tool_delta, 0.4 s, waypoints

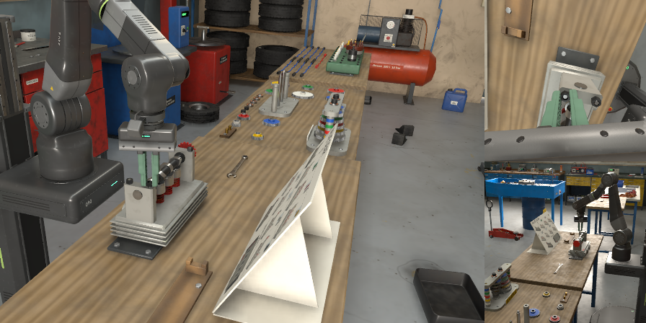R -175 418 852, 0 100 0, -100 0 -3, 12. Base. Camera 1400, 2 40 92, 100 -5 0

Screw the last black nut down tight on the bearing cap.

R500499501500500609488 B500500500
